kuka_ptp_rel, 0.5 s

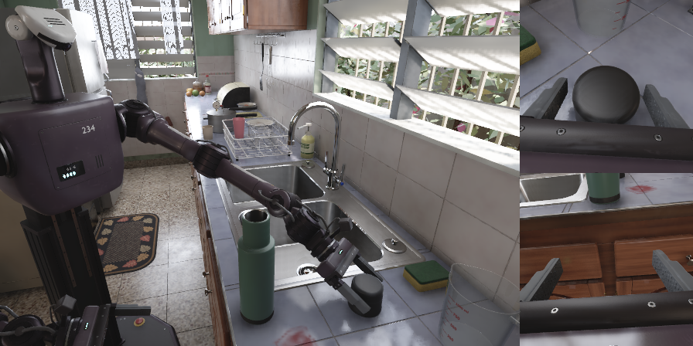R joints 68 71 -122 115 31 4 61, 484 -147 6, 68 69 -25, 71 -71 0, 110. L joints 67 11 -59 29 -16 -21 64, 871 169 43, 85 -6 -53, -7 -100 0, 92. Torso joints 721. Camera 929 -416 569, -47 79 -40, 86 51 0

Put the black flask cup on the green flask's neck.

R: PTP_REL {A1 -0.01, A2 -0.12, A3 0.05, A4 -0.09, A5 -0.02, A6 -0.05, A7 0.08}
L: PTP_REL {A1 0.18, A2 -0.62, A3 -0.26, A4 -1.12, A5 0.51, A6 0.54, A7 -0.45}
